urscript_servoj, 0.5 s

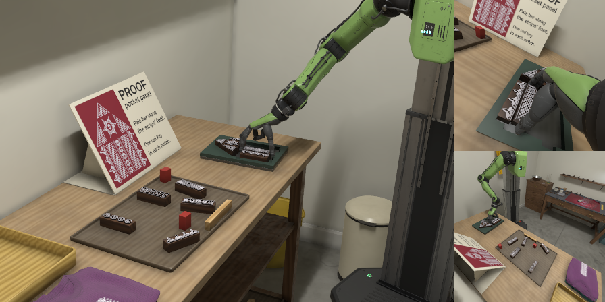R joints -30 46 101 -56 103, 320 -477 41, 20 7 -98, 34 -94 0, 94, tips 14 -8 124, 24 100 125, 6 100 125, -10 43 56. Torso joints 813. Base. Camera 1894 712 854, -71 -59 -39, -65 76 3
servoj([-0.5199, 0.7995, 1.7548, -0.9805, 1.8009])
rq_move(6)
set_thumb([0.014, -0.008, 0.124])
set_index([0.024, 0.100, 0.125])
set_middle([0.006, 0.100, 0.125])
set_ring([-0.010, 0.043, 0.056])
set_torso([0.813])
set_base([0.000, 0.000, 0.0000])

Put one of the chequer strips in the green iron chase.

servoj([-0.5092, 0.7892, 1.7478, -0.9814, 1.7881])
rq_move(46)
set_thumb([0.016, 0.016, 0.128])
set_index([0.024, 0.086, 0.127])
set_middle([0.006, 0.090, 0.126])
set_base([0.000, 0.000, 0.0005])
